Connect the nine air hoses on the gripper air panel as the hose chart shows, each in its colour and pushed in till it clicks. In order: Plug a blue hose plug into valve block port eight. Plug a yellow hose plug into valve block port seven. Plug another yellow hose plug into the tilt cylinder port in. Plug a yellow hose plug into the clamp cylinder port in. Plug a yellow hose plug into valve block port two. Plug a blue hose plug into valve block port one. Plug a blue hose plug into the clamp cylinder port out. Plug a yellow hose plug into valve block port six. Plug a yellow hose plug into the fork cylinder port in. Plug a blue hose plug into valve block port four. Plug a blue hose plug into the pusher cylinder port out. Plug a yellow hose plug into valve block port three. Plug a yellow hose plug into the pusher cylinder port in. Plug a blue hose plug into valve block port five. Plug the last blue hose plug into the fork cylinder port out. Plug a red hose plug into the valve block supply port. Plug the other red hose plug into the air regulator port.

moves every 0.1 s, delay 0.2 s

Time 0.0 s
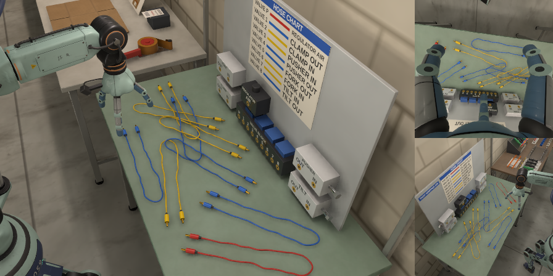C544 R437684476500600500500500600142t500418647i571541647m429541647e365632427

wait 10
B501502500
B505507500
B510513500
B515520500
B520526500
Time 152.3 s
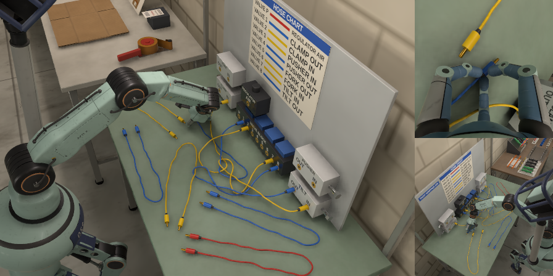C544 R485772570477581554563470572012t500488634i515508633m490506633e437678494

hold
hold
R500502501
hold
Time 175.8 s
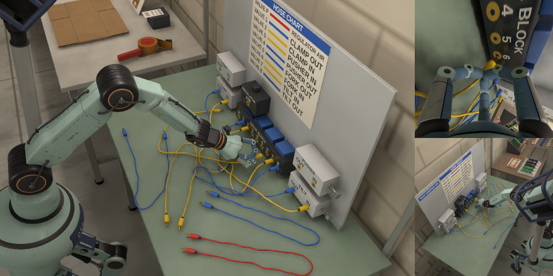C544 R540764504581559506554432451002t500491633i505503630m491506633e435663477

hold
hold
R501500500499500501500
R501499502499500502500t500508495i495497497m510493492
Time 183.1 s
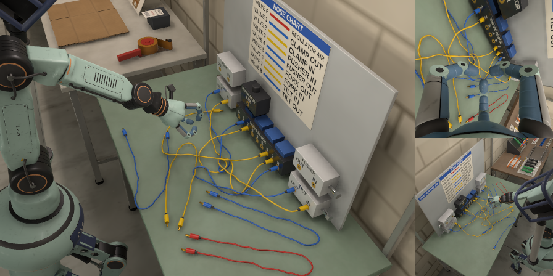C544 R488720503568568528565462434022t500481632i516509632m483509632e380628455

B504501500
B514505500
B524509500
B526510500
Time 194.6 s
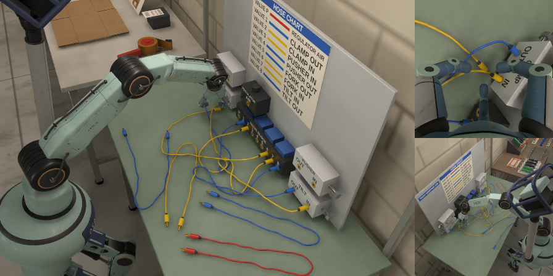C544 R504758580499589545586477546048t500468633i528516633m472516633e441671501

R500494499t500511500i490494500m510494500
R498487499499500500500
R494480499497498499500
R488476498494494498500t500505500
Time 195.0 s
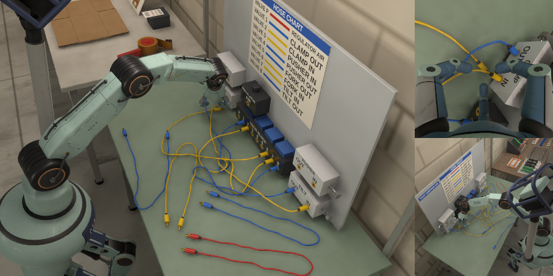C544 R504756580499589545586477546039t500473633i524514633m476514633e441671501

R481479497489490498500t500501499i498499498m502499498
R476485496484488497500t500501500i499500500m501500500
R474495495482487496500t500499499i497499499m503499499
R473505495482486496500t500499501i501501501m499501501
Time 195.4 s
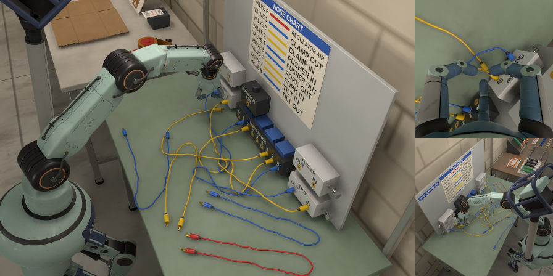C544 R498747578498594534579481558025t500480632i518510632m483510632e437666501

R473516495483486497500t500502499i498498499m502498499
R474526496484487498500t500501501i501500501m499500501
R480531497488491498500t500501500
R488531498494496499500m499501501
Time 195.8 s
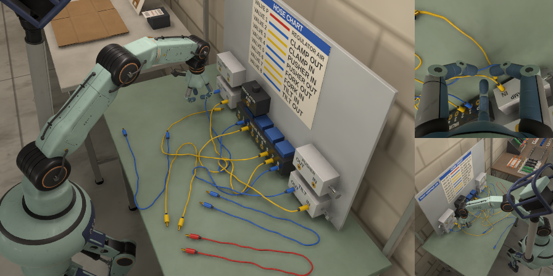C544 R486751575499600509565494576023t500480632i517509632m483509632e431665507

R494526498497498500500
R497519499
R499512500
R499508500
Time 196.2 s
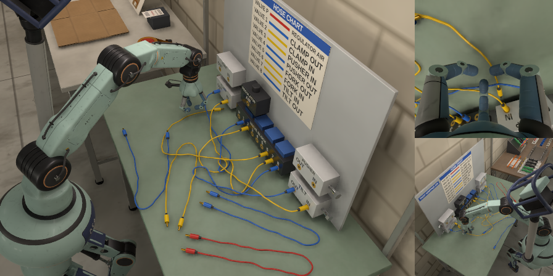C544 R482764574500600500560500580024t500480632i517510633m483510633e431669511

hold
R500501500
hold
hold
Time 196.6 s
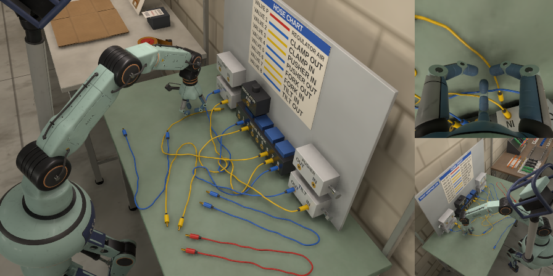C544 R481766574500600500560500580024t500480632i517510633m483510633e431670512

hold
R499502501500496500500
R498504503500492500500
R498505504501491500500
R499504503501492500500
R499504501500495500500
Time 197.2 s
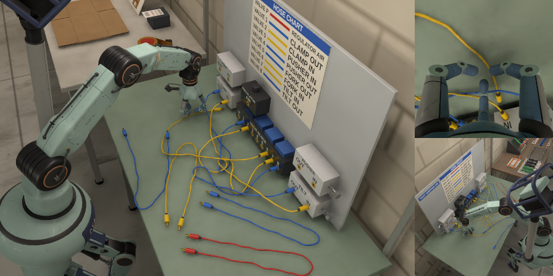C544 R481767575500600500555500583024t500480632i517510633m483510633e431670513

R500505501
R500506501
R500506500
R500506499
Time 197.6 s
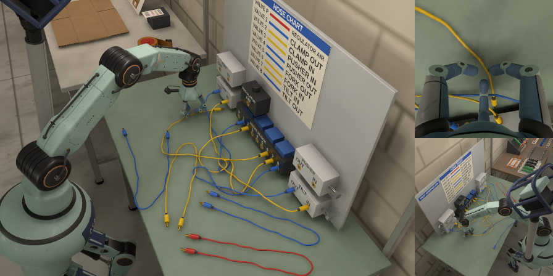C544 R481769576500600500549500587024t500480632i517510633m483510633e431671513

R500506500
R500506500
R500505500
R500505500
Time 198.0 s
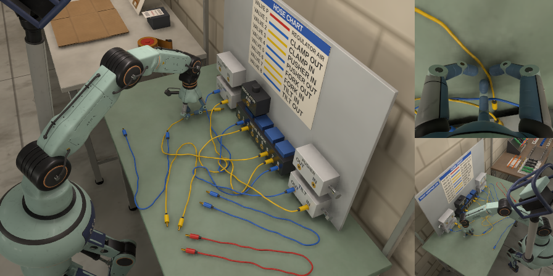C544 R481772575500600500549500587024t500480632i517510633m483510633e432672514

R500506500
R500506500t500503500i497498500m503498500
R500500500t500505500i496498500m504498500
hold
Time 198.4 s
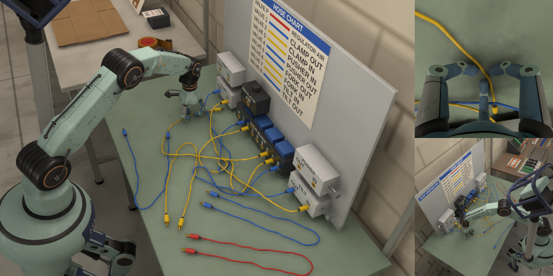C544 R481774576500600500549500587024t500480632i517510633m483510633e432673514

Rt500504500i496498500m504498500
Rt500504500i496498500m504498500
Ri496498500m504498500
Rt500504500i496498500m504498500
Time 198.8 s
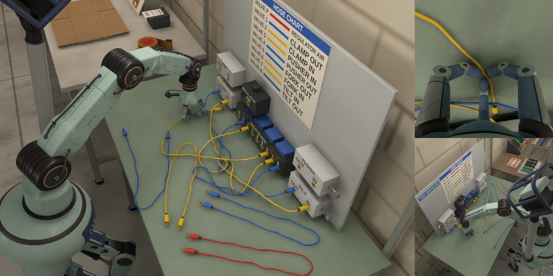C544 R481774576500600500549500587014t500485632i513507632m487508632e432673514

Rt500504500i496498500m504498500
Rt500504500i496498500m504498500
R500501500t500505500i495498500m504497500
Rt500505500i495497500m505497500
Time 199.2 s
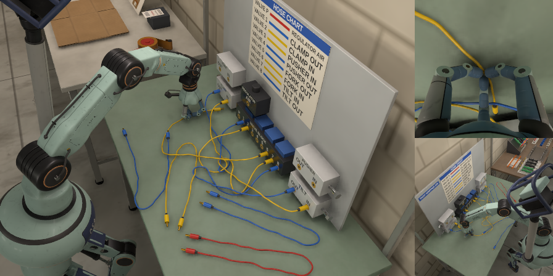C544 R481774576500600500549500587006t500489633i510505633m491506633e432673514

Rt500501499i498499499m501499499
R500503500t500504497i495497496m505497496
Rt500505496i494497495m506496495
hold
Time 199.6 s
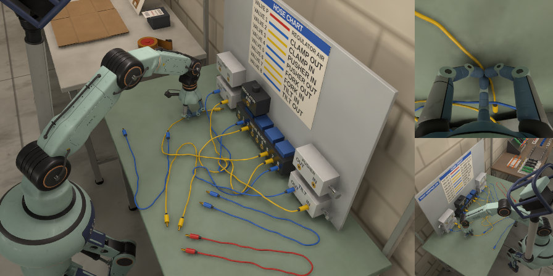C544 R481774576500600500549500587003t500491634i509505635m491505635e432673514

hold
hold
hold
hold
hold
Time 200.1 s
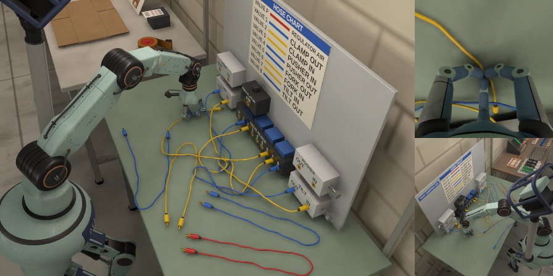C544 R481774576500600500549500587003t500491633i508505634m491505634e432673514

hold
R500501500
R499500500
R496499500500499500500
R492497501500497500500
R485497502500495500500
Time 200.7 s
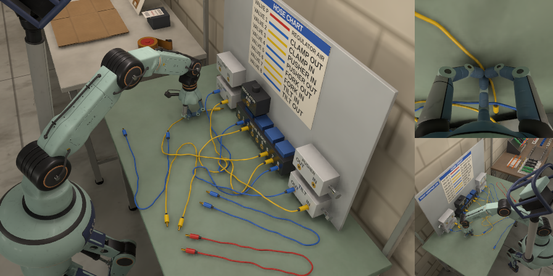C544 R480774576500600500549500587003t500491633i508505634m491505634e432673514

R478498502500494500500
R473498503500493500500
R468498504500492500500
R466499504500491500500
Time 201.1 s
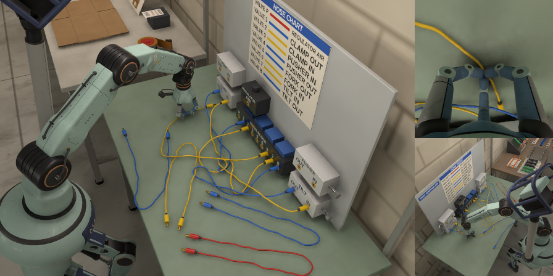C544 R474773576500600500543500590003t500491633i508505634m492505634e429670514

R465500504500490500500
R466500504500490500500
R467501503500491501500
R471501503500492501500
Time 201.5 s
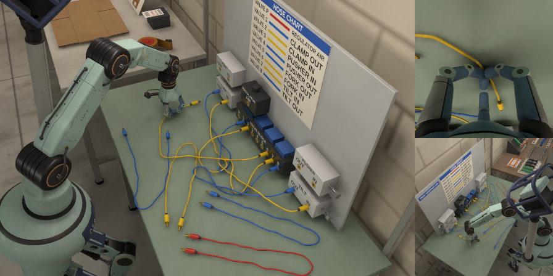C544 R458773578501600500529499596003t500491634i508505634m492505634e423664514

R475502503500493501500
R482502502500495500500
R489502501500497500500
R495501500t500499499i499499498m501500498
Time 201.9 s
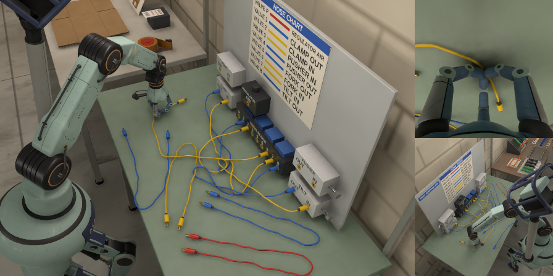C544 R446773579500600500518500598003t500491634i508505634m492504634e418660515

Rt500489500i508504499m492505499
Rt500483499i514508499m486509499
Rt500482500i515508499m485509500
Rt500490500i510506500
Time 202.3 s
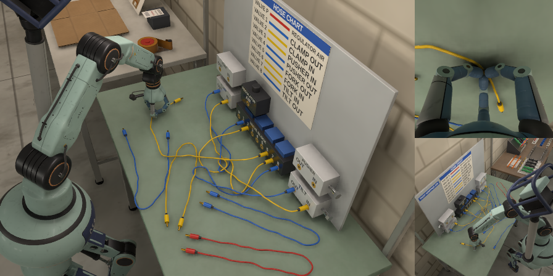C544 R444774579500600500516499599010t500486633i511506633m489506632e416659515

Rt500496500
hold
hold
hold
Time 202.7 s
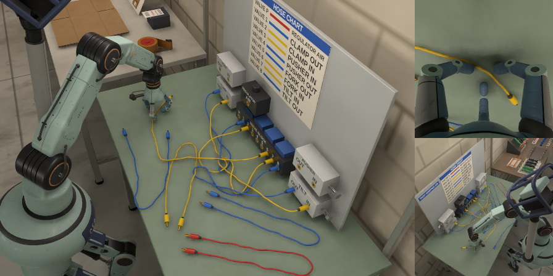C544 R444774579500600500516499599038t500473633i523513632m477513632e416659515

hold
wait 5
R500498500
R500496500
R500491500
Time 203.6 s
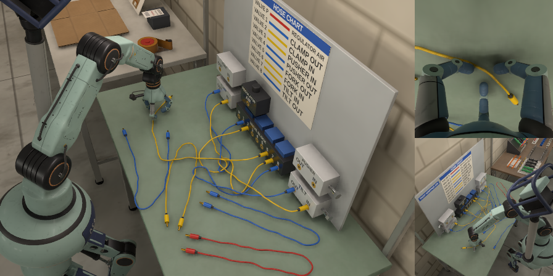C544 R444774579500600500516500599039t500472633i523514632m476514632e416659515

R500485501t500506500i496498500m504498500
R500477501504502501500
R501471502509506502500i496497500m504498500
R502471503515512505500t500503500i496497500m504498500
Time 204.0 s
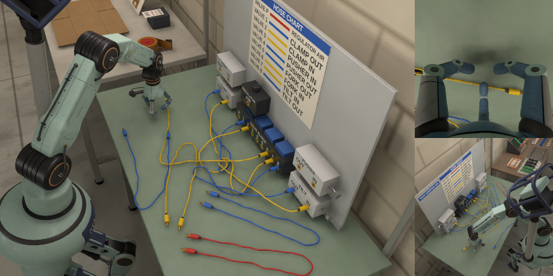C544 R444768580500600501516499599035t500475633i522513632m478513633e416658513

R503477504518517508500t500503500i496498500m504498500
R504482505519521509500t500498500i499500500m501500500
R503487506518522509500t500501498i497498498m503498498
R502490506518523509500t500499500i500499500m500499500
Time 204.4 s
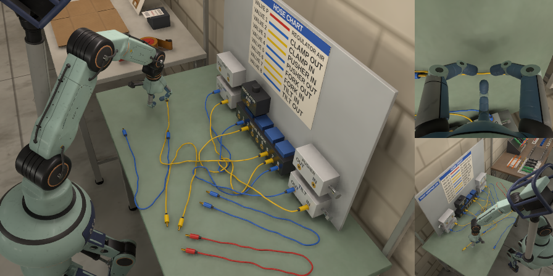C544 R445758582495598521532482593026t500479633i518510632m482511633e415650504

R503492506516523508500t500503499i497498499m503498499
R504493507514525507500
R503495508513526506500i497499499
R502497509512526505500i499500500
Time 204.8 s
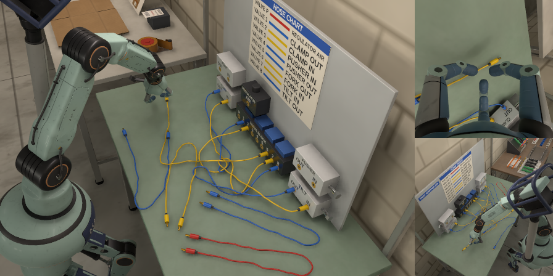C544 R446752585496587549567466566022t500480632i516509632m484509632e414645496

R502499509510527504500t500500501i502501501m499501501
R503501510507527503500
R504503512505527502500
R504505511502522502500
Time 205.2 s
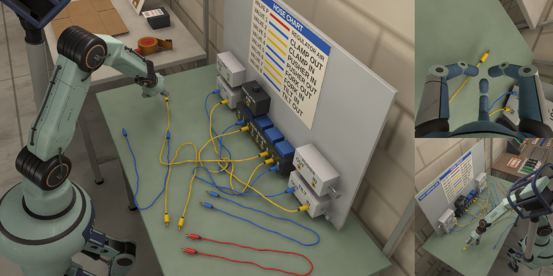C544 R448751590513578561589464527020t500481632i515509632m485509632e412643494

R503507509500518502500
R503507509499516502500
R503508510499515502500
R505516512498515503500
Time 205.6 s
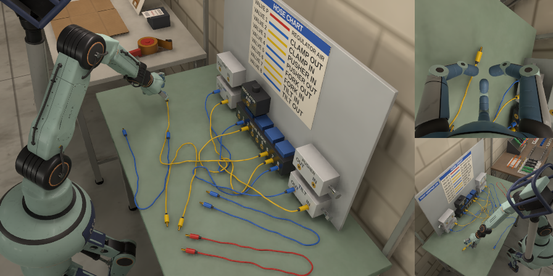C544 R450754594529577557594467497022t500481633i516509632m484510632e410645499

R507523513498514503500
R506524511498509502500
R505519508498503501500
R503512504499501500500
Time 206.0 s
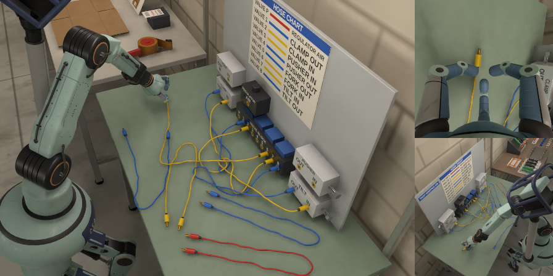C544 R452762599536580548593471479022t500481633i516509632m484510632e411650508

R502507502
R501503501500500500500
hold
hold
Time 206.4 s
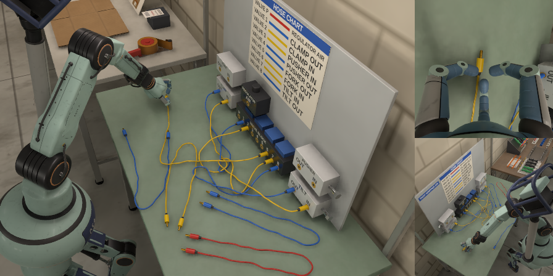C544 R454767600537581546593471477022t500481633i516509632m484510632e412655513

R500496500501498499500
R500492499502496499500
R501491498502491499500
R501493498502487499500
